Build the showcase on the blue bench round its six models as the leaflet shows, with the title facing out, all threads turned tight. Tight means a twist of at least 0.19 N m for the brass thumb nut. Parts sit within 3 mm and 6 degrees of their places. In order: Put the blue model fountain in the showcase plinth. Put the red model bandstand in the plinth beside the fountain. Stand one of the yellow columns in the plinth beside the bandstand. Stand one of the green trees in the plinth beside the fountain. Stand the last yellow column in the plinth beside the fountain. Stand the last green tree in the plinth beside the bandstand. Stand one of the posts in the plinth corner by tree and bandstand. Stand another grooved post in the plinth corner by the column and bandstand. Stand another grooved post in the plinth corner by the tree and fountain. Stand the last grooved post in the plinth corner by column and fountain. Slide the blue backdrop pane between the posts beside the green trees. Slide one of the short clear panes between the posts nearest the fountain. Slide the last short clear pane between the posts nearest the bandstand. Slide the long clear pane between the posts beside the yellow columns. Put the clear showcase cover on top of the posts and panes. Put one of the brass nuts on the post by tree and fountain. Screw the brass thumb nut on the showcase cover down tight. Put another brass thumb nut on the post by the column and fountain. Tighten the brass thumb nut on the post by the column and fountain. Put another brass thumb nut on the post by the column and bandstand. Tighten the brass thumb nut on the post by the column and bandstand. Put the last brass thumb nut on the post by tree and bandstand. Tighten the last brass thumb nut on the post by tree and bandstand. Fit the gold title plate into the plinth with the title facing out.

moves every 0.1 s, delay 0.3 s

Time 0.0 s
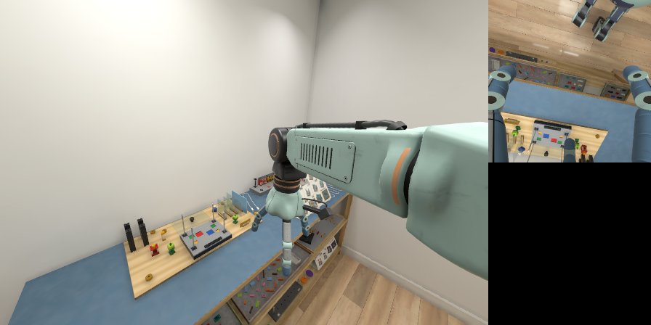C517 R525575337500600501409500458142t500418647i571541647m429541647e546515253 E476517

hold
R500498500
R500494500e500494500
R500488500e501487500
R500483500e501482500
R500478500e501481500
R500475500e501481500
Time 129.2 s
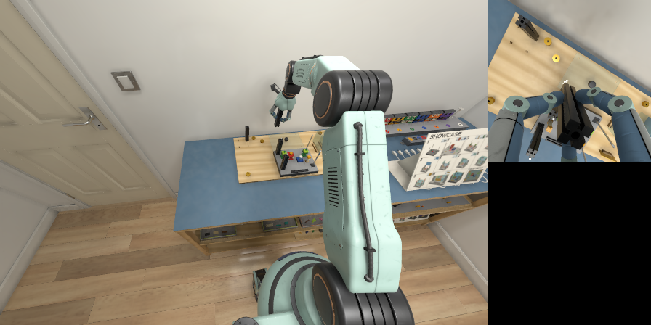C553 R553626423493596525599504514020t500484644i516508645m483509645e556540324 E493553

R555500486
R548501488498500499500
R533506492
R520510496
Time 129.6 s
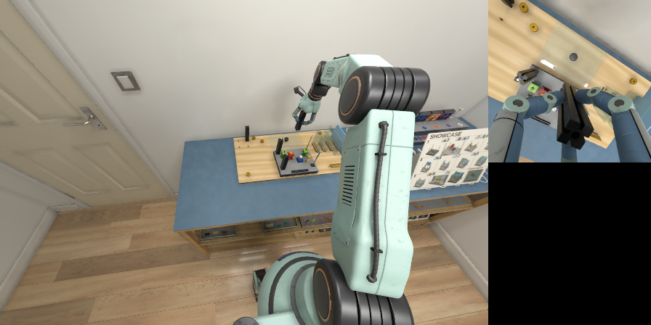C553 R579626417495597522599502514020t500484644i516508645m483509645e567539322 E493553

R508507499499500499500
R502502499
hold
hold
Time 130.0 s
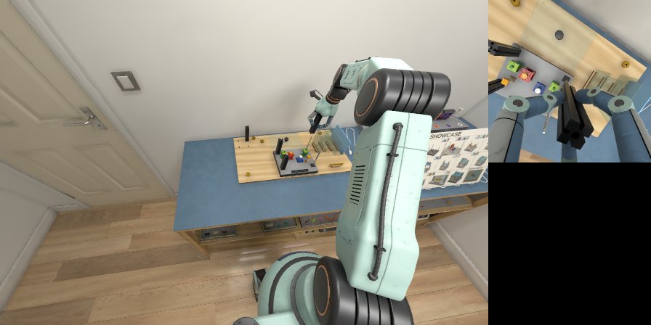C553 R592629414495598520599502514020t500484644i516508645m483509645e572541322 E493553

R500500500i483493491m520492489
R501502500
R502504499500500499500
R502505498
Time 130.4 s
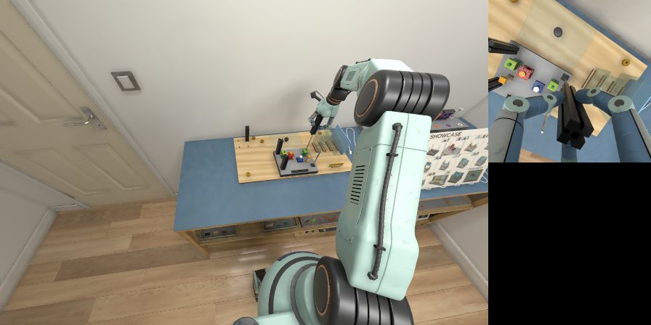C553 R592629413496598519599502514020t500484644i516508645m483509645e572541322 E493553

R501504499
R500505500
R500505500
R500505500
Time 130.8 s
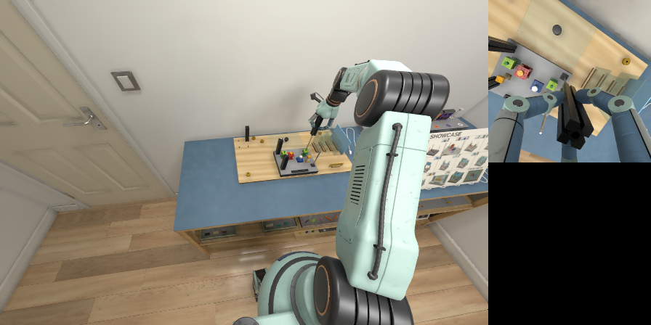C553 R593631413497598519599501514020t500484644i516508645m483509645e572541322 E493553

R500505500
R500505500
R500505500
R500505499
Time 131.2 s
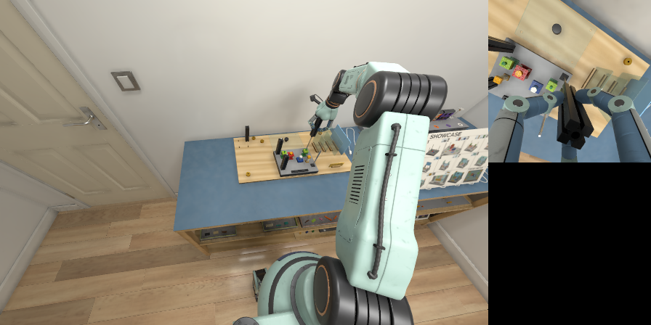C553 R593633413497598519599501514020t500484644i516508645m483509645e572542323 E493553

R500500500
Rt500508497i482493491
hold
hold
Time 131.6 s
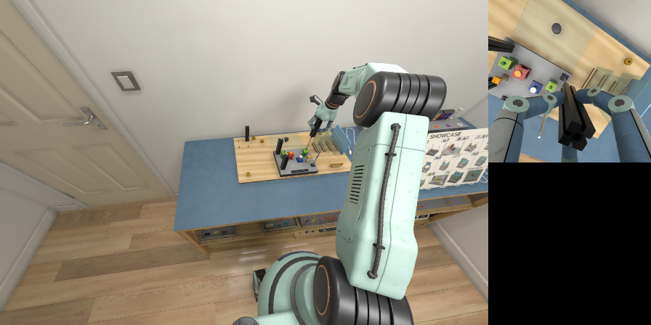C553 R593633413497598520599501514019t500484644i516508645m483509645e572542323 E493553

hold
R500500500
hold
R499501499
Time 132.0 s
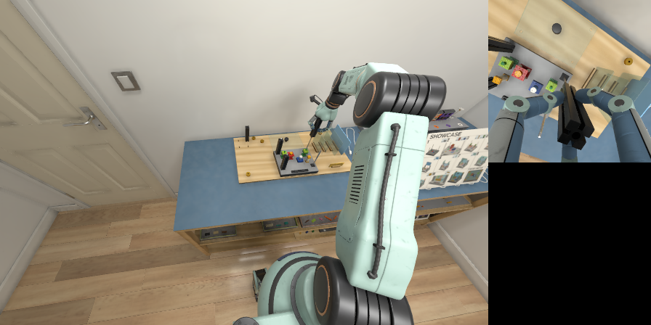C553 R593633413496598519599501514020t500484645i516508645m483509645e572542323 E493553

hold
R501500501
hold
R501501500
R500501499
R499501500t500509496i481494491m520491488
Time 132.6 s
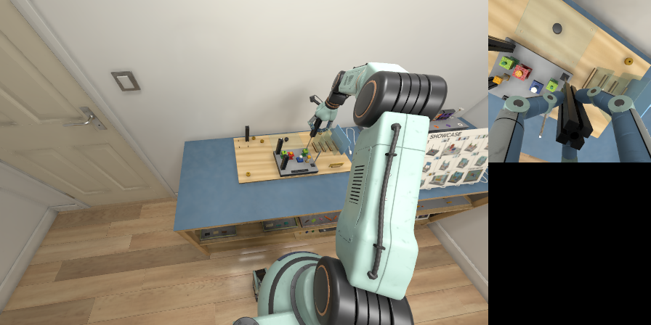C553 R593633413497598519599501514020t500484645i516508645m483509645e572542323 E493553

hold
R501500501
R501501500
R499501500
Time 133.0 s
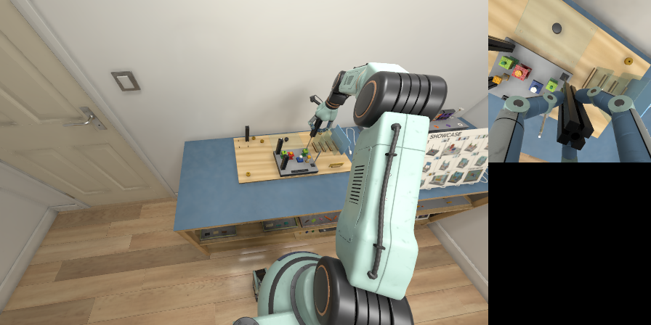C553 R592633413497598520599501514019t500484645i516508645m483509645e572542323 E493553

hold
hold
hold
hold
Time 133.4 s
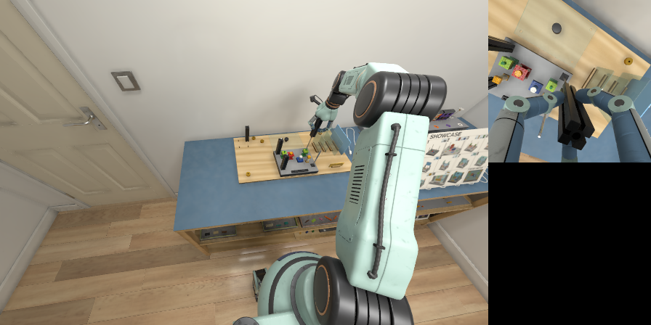C553 R592633413497598519599501514020t500484645i517508645m484509645e572542323 E493553

hold
R500503500
R500504500
R500505500
R500500501i480495490
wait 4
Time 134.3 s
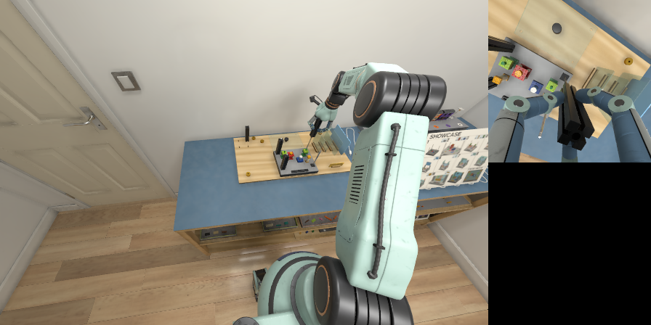C553 R592633413497598519599501514019t500484645i516508645m483509645e572542323 E493553

hold
R500501500
R500503500
R500504500
R500505500
R500500500
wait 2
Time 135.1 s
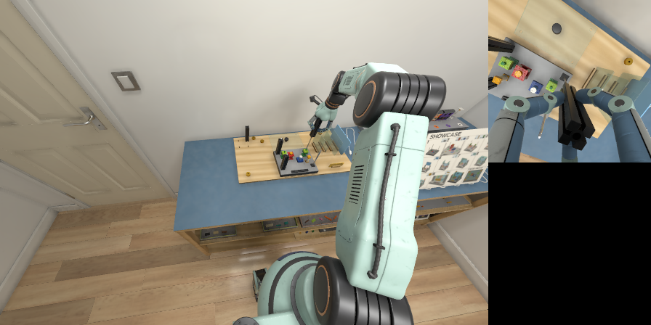C553 R593633413497598520599501514019t500485644i516508645m483509645e572542323 E493553

hold
hold
hold
R500501500
R500503500
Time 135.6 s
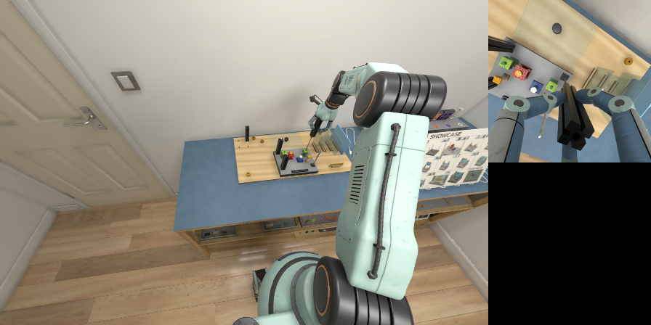C553 R593633413497598520599501514019t500485644i516508645m483509645e572542323 E493553

R500504500
R500505500
R500500501
hold
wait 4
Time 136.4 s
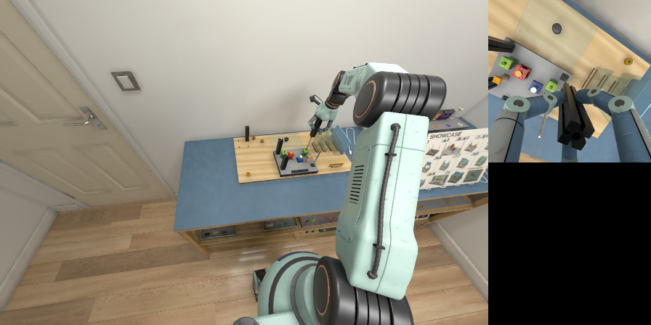C553 R593633413497598519599501514019t500484645i516508645m483509645e572542323 E493553

R500501499
hold
hold
R500500501t500507497i480496491
hold
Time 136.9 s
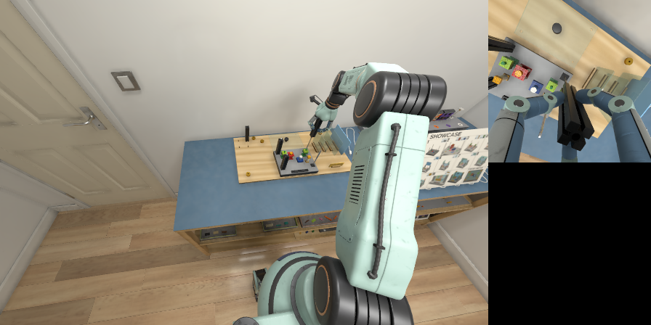C553 R592633413497598519599501514019t500484644i516508645m483509645e572542323 E493553

R501501500
hold
R499501500
hold
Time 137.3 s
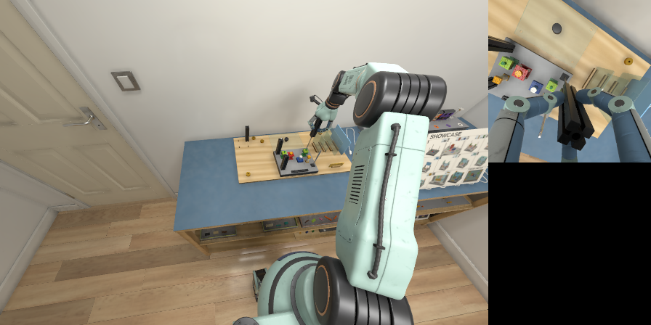C553 R593633413497598519599501514020t500484645i516509645m483509645e572542323 E493553

R500501501
hold
R500500499
R499501499m521491488
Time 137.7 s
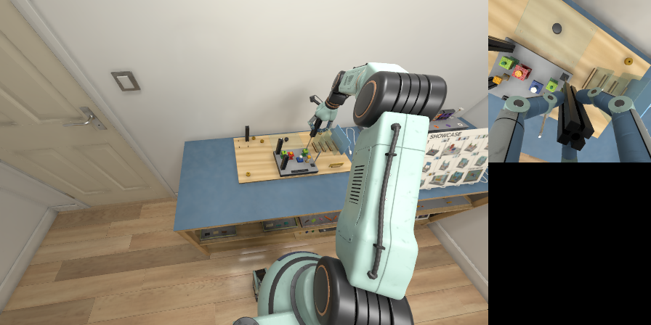C553 R592633413497598519599501514020t500484645i516509645m483509645e572542323 E493553

R500501500
hold
hold
hold
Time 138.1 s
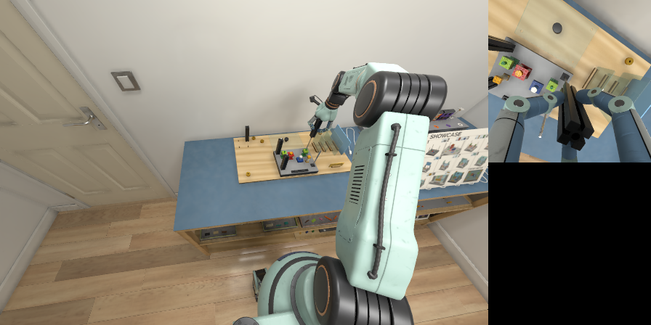C553 R592633413497598519599501514020t500484645i516509645m483509645e572542323 E493553

R500500501
R500501501
R500503500
R500503500i481495491m522491487
R500502500
hold
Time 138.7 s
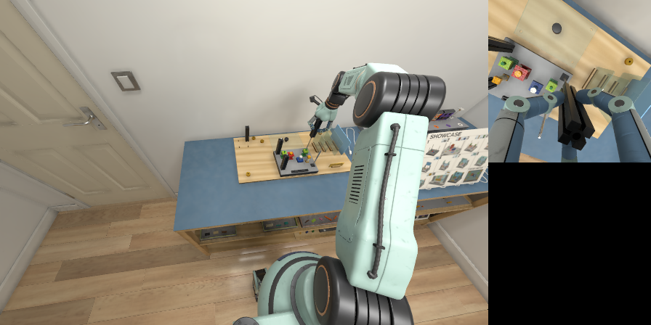C553 R592634413497598519599501514020t500484645i516509645m483509645e572542323 E493553

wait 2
R500504500t500510495i482490490m518491491
R500511500
R500519500
R500525500
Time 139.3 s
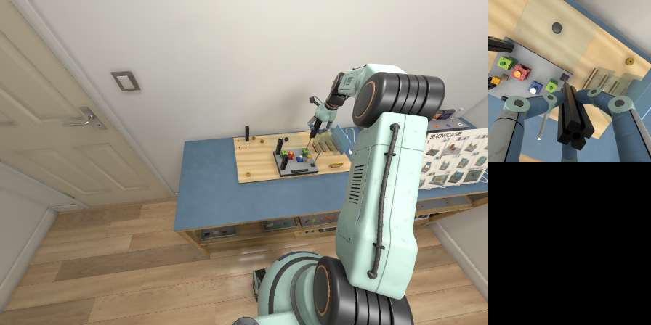C553 R592635413497598519599501514020t500484645i516509645m483509645e572543323 E493553

R500530500
R500533499
R500532499
R500528500
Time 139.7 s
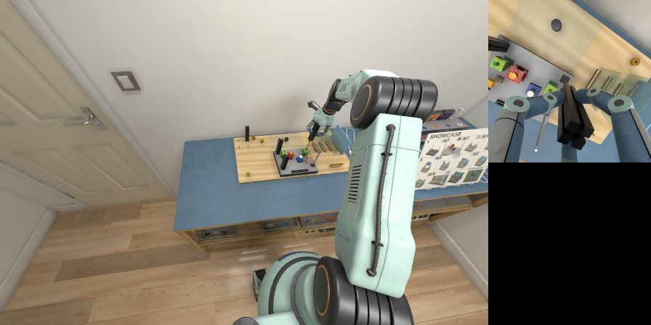C553 R593644413496598519599501514019t500484645i516507645m483509645e573547326 E493553

R500522500
R500516500
R500510500
hold
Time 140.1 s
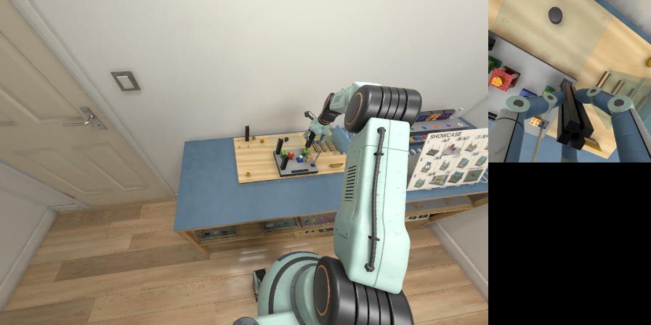C553 R593657413497598519599501514019t500484645i516507645m483509645e574553329 E493553

hold
hold
R500500500
R499501500500501501500
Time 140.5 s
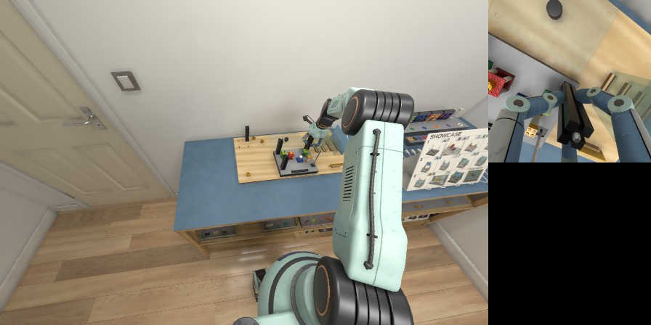C553 R593660413497598519599501514019t500484645i516507645m483509645e574554330 E493553

R499503500500502501500
R500505500
R499506500
R499505500
R500504500
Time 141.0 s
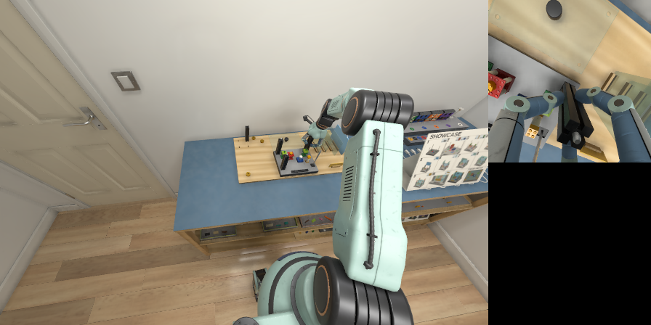C553 R592661413496598519599502512019t500484645i516507645m483509645e574555330 E493553

hold
R500500500
hold
hold
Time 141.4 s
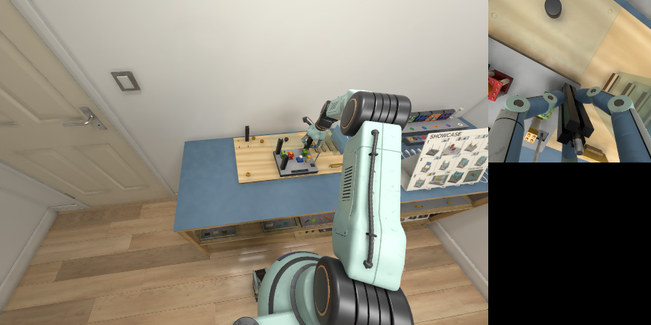C553 R592663413496598519599501512019t500484645i516507645m483509645e574556331 E493553

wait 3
Rt500506497i489495495m511494495
Rt500501499i498499499m502499499
Rt500498500i501501500m499501500
Rt500496500i503502500m497502500
Rt500496500i503502500m497502500
hold
Rt500497500
Rt500497501i502502500m499501500
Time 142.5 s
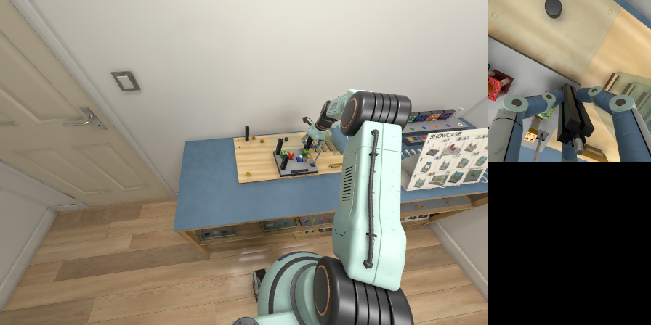C553 R592663413496598519599502512025t500481645i519509646m481510646e574556330 E493553

Rt500496502i502503501m499501501
Rm499501501
Rt500498501m499501501
hold
Rt500499500
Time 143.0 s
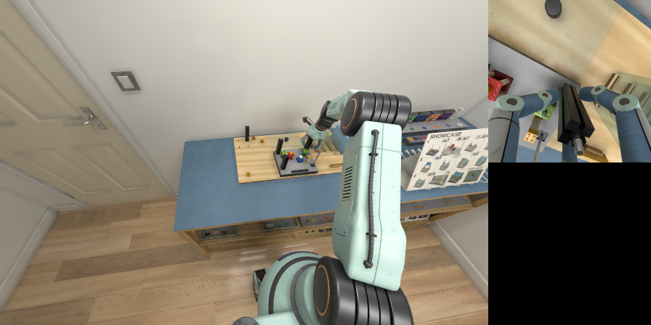C553 R592663413496598519599502512034t500476646i522512646m478512646e574556330 E493553

R500495500t500498500i501501500m499501500
R500483500
R500470500
R500457500
R495450501
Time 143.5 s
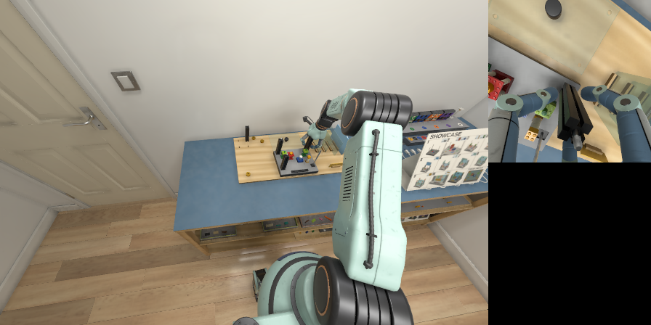C553 R592660413496598520599502512037t500473647i523513647m477513647e574554329 E493553

R482448505
R467456510501500500500
R453472515502500501500
R445486517503500501500
